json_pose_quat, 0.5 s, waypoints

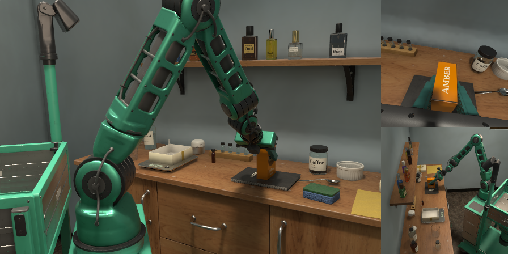R 814 233 85, 55 57 -61, 72 -69 0, 40. Camera 301 -939 456, 19 96 -20, 98 -20 -4
{"arm": {"position": [0.814, 0.233, 0.085], "rotation": [0.173, -0.825, -0.350, -0.408], "gripper": 0.040}}

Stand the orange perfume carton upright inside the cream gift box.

{"arm": {"position": [0.794, 0.255, 0.137], "rotation": [0.174, -0.825, -0.350, -0.409], "gripper": 0.036}}
